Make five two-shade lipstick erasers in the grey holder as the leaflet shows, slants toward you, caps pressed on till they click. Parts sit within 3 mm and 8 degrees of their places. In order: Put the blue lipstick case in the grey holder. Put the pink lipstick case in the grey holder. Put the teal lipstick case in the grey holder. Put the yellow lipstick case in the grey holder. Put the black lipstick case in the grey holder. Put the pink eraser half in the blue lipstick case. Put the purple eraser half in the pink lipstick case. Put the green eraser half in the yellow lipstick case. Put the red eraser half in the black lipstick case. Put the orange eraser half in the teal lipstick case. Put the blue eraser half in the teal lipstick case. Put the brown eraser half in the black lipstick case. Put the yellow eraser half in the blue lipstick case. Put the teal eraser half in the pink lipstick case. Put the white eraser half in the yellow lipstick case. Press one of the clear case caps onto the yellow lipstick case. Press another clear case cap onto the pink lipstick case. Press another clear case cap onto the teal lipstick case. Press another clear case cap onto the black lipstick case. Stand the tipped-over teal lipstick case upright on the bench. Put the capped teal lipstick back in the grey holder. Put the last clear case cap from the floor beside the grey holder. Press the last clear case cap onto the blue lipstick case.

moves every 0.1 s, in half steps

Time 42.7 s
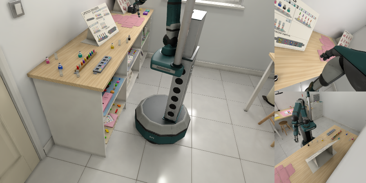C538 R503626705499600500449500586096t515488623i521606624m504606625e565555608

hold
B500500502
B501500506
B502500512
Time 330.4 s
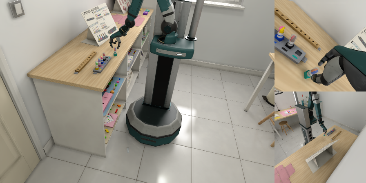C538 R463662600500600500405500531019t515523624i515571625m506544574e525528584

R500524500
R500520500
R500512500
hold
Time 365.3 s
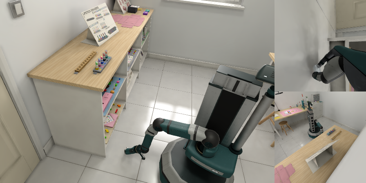C538 R499877507486579560402500478008t515530624i516562625m506544572e552747476

Rt500505499m500500497
Rt500506499m500500497
Rm500500497
R500498500
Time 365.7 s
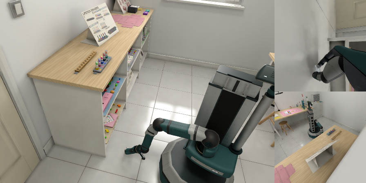C538 R499877507486579560402500478007t515530624i516562626m506544568e552747476

R500494500m500500497
R500490500
R500488500
R500484500
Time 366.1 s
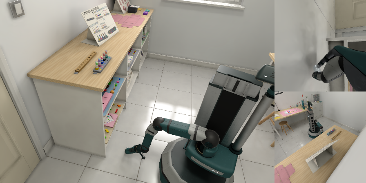C538 R499875507486579560402500478007t515530624i516562626m506544566e552746476

R500478500
R500460500
R500444500
R500442500
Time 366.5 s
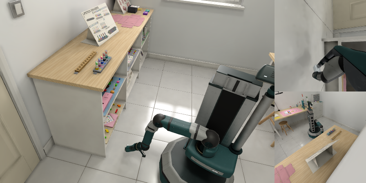C538 R499866506486579560402499478007t515530624i516562626m506544566e551737476

R500454500
R500472500
hold
hold
hold
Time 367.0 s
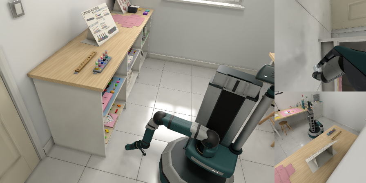C538 R499861506486579560402500478007t515530624i516562626m506544566e551731476

R500478500
R500454500499502502500
R499428502491510506500
R498416503481520511500
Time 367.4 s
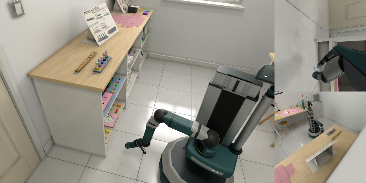C538 R500852506486580558402497481007t515530624i516562626m506544566e552723476

R500414504472528518500
R501424506467534522500t501505498
R502428508464536522500
R502428508464536522500
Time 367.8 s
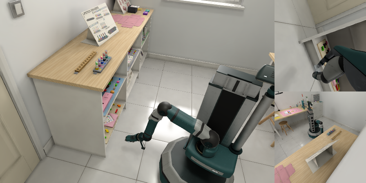C538 R499838506486589544402483502007t515530624i516562626m506544566e556707476

R503428507466536523500
R503430507466534523500
R503430507465534525500
R503430507465534525500
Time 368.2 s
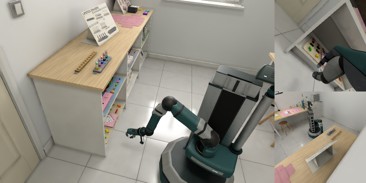C538 R500822507479595525410471533007t516530624i516562626m506544566e561695475

R503430507465534525500
R504430505465534525500
R504430505464534527500
R506432506464532527500
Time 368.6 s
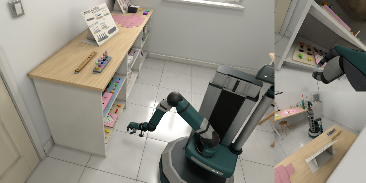C538 R500805507462593504431469565007t516530624i516562626m506544566e568684473

R506432506464532527500
R505432503464532527500
R505432503464530527500
R505432503463530528500
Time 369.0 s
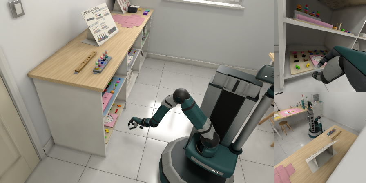C538 R500790507444583491454478586007t516530624i516562626m506544566e576675470

R505434503463530528500
R505436503465528528500
R503444502470524524500
R502458501476518518500
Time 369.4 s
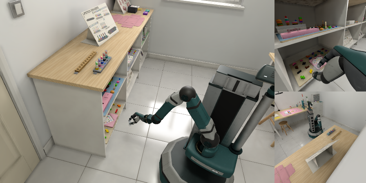C538 R500776508427567485475495597007t516530624i516562626m506544566e583667466

R503478499486510510500
hold
hold
hold
R499496502
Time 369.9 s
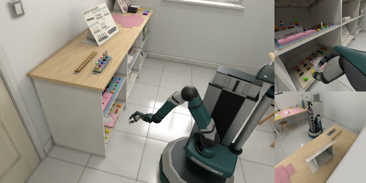C538 R501774508423562485480500598007t516530624i516562626m506544566e584666465

R499490502e500492500
R500482500e500482500
R500474500e499472502
R500464500e500464500
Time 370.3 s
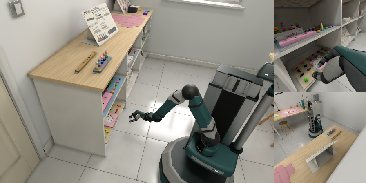C538 R501770508423563485480500598007t516530624i516562626m506544566e584662465

R500456500e501458498
R500448500e505454496
R500448500e506452494
R500454500e504456498
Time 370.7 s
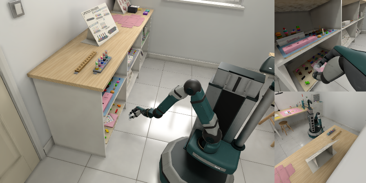C538 R501759508423562485480499598007t516530624i516562626m506544566e585653465

R500462500e499460502
R500462500e497460501
R500458500e500458500
R500456500e501458498
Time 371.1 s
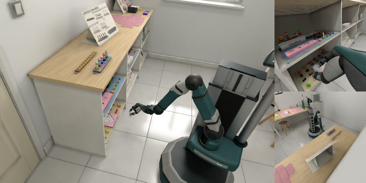C538 R501751508423563485480499598007t516530624i516562626m506544566e585644465

R500458500e500458500
R500462500e497460501
R500458500e500458500
R501458498e500458500
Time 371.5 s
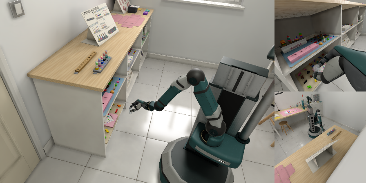C538 R501742508424563485480499598007t516530624i516562626m506544566e585635465

R501456498e500458500
R498460499e497458501
R500458500e499458502
R500458500e500458500
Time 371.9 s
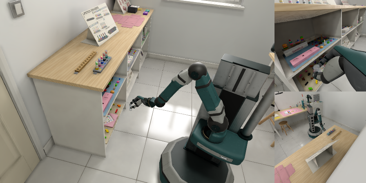C538 R501733508424563485480500598007t516530624i516562626m506544566e585626465

R500456500t502505500i501494498e501458498
R500458500e500458500
R500460500e499458502
R500458500e499458502
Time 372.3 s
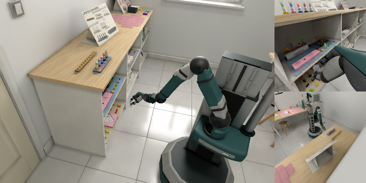C538 R501724508424563485480500598008t517530625i516561625m506544566e585617465

R500456500e500456500
R500456500e500458500
R500458500t499506498e500458500
R500460500e497460501
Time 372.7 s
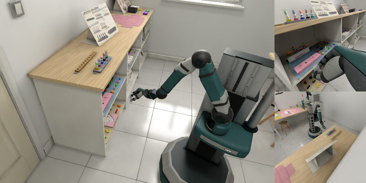C538 R501715508423563485480499598008t517530625i516561625m506544566e585608465

R500468500e492464505
R500478500e492472505
R500486500e496484502
hold
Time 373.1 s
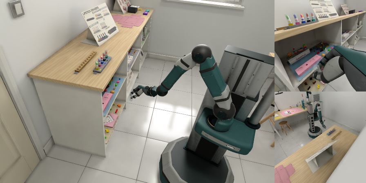C538 R501710508424563485480500598007t516530624i516561625m506544566e584602465

hold
hold
hold
R500498500
R500492500e500492500
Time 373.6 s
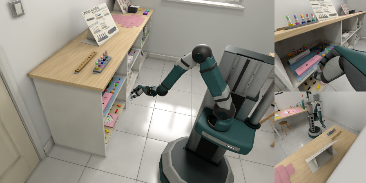C538 R501709508424563485480500598007t516530624i516561625m506544566e584602465

R500482500e500484500
R500474500e500474500
R500466500e500466500
R500456500e501458498
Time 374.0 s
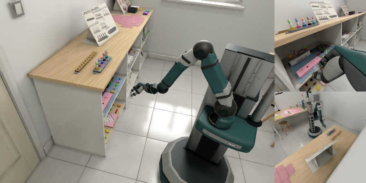C538 R501703508423563485480499598007t516530624i516561625m506544566e584597465

R500448500e505452496
R500450500e505454496
R500454500e503456499
R500456500e501456498
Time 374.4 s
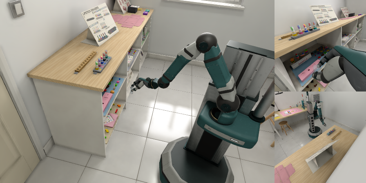C538 R501692508423563485480499598007t516530624i516561625m506544566e585587465

R500456500e500456500
R500456500e500456500
R500456500e500456500
R500458500e499458502
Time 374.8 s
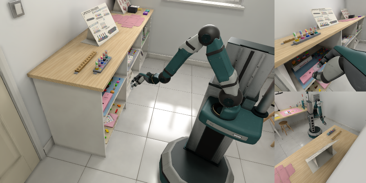C538 R501683508423563485480499598007t516530624i516561625m506544566e585577465

R500458500e500458500
R500460500e500460500
R500460500e500460500
R500458500e500458500
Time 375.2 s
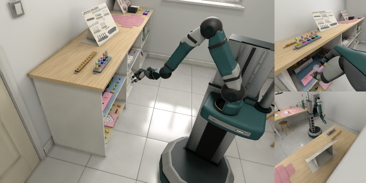C538 R501675508424563485480499598007t516530624i516561625m506544566e585569465

R500458500e500458500
R500460500e499460502
R500460500t501506499i500495499e500460500
R500460500e500460500
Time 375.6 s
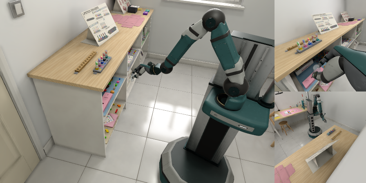C538 R501666508423563485480499598007t516530624i516562625m506544566e585560465

R500460500e500460500
R500460500e500460500
R500458500e500458500
R501458498e500458500
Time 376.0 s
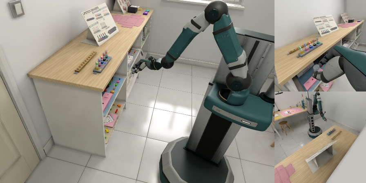C538 R501657508423563485480499598007t516530624i515562626m506544566e585551465

R501458498e500458500
R498458499e500458500
R500458500e499458502
R500464500e495462504
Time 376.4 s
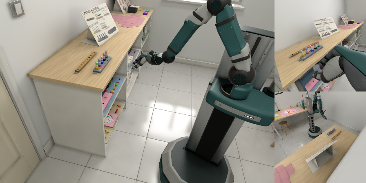C538 R501648508423563485480499598007t516530624i515562626m506544566e585542465

R500472500e491468506
R500482500e493480503
hold
hold
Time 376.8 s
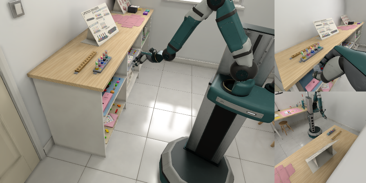C538 R501645508424563485480499598007t516530624i515562626m506544566e584538465

hold
hold
R495498482500496500500
R491498459500492500500
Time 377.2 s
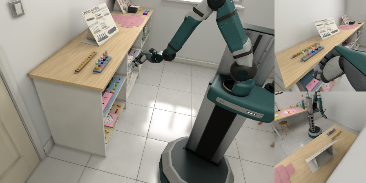C538 R500645505424563483478499598007t516530624i515562626m506544566e584537465

R488498426500486500500
R487500401500480500500
R489500381500476500500
R493500371500474500500
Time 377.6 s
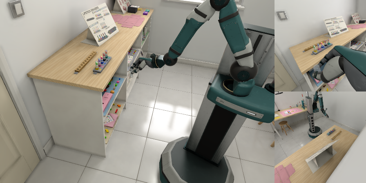C538 R498645484427563473465499593007t516530624i515562626m506544566e583536458

R500500367500474500500
R508500367499474502500
R513498373499474502500
R516498384498476499500
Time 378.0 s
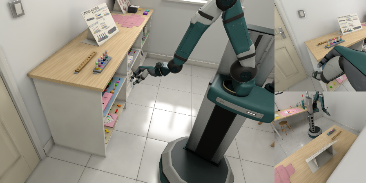C538 R501645458433562460448499585007t516530624i515562626m506544566e584533449

R514498409498480499500
R512500437500486500500t499505498i501494498
R506502466
R500500486
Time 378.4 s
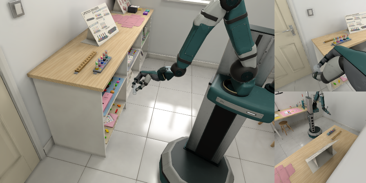C538 R503645447436563455441499581007t515530624i515561625m506544566e585532444

hold
hold
hold
hold
B500500502
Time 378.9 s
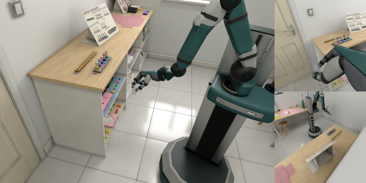C538 R503645446437563455441499581007t515530624i516561625m506544566e585532444

B498500507
B496500514
B494500522
R501498498500500500500 B492500530
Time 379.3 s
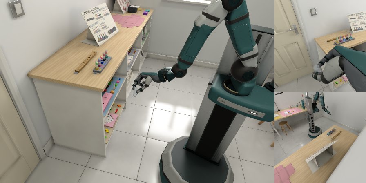C538 R504645442439563452437499578007t515530624i516561625m506544566e586532443

B490500538
B488500545
Rt502506499i501495499 B486499551
B484499556
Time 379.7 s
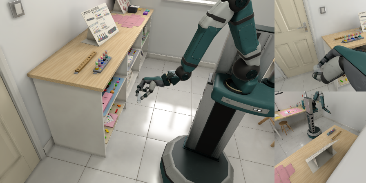C538 R509645428446563444427499568007t515530624i516562625m506544566e590532441

B483499562
R501500498 B482499567
B480499572
B479499575
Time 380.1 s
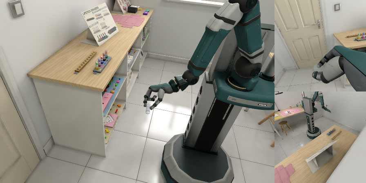C538 R520645410459563434415499552007t516530624i516562626m506544566e596532439

B478498579
R500500500500500500500 B478498582
B477498583
B477498585
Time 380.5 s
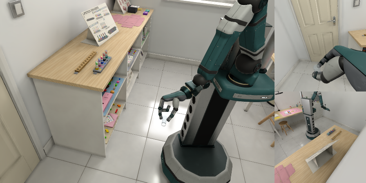C538 R535645394474563427406499533007t516530624i516562626m506544566e604532439

B476498586
B476498585
B476498585
B477498583
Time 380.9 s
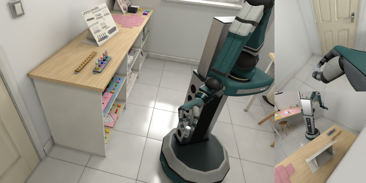C538 R560645378495562422400499505007t516530624i516562626m506544566e612532440

R501500498t499505499 B478498581
B479498578
B480498575
B481498570
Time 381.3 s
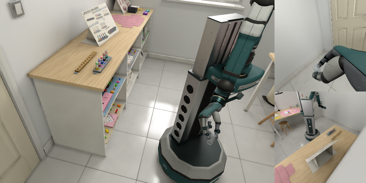C538 R583645371514562423402499482007t515530624i516562626m506544566e620532443

B481498565
B483499560
B485499554
R498500499 B487499549
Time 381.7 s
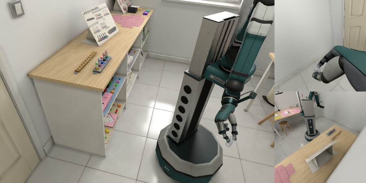C538 R599645369525562426406499467007t515530624i516562626m506544566e625532447

B488499543
B490499536
Rt501506499 B492499529
B495499521
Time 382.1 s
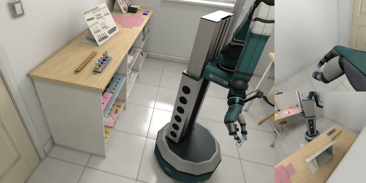C538 R610645369533563429410499457007t515530624i516562626m506544566e627532450

R500500500 B497499514
hold
B496499500
B491499493
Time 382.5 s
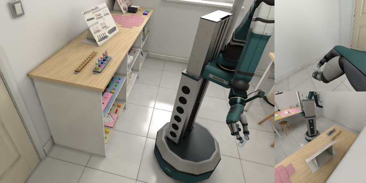C538 R612645370535563430411499455007t515530624i516562626m506544566e627532450

B484499485
B478500477
R497500501 B471500469
B464501463
